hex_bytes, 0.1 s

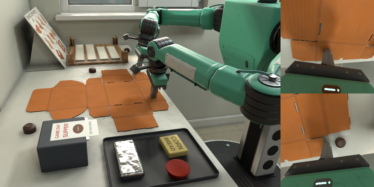R -1 394 1087, -21 98 -3, -22 -1 97, 0. L 61 406 834, -6 96 27, -23 -28 93, 0. Base. Camera 421, 1 43 90, 100 -2 0

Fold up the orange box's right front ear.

8137D47AD7F08C57FFFFF800800800800800800FF8800800800
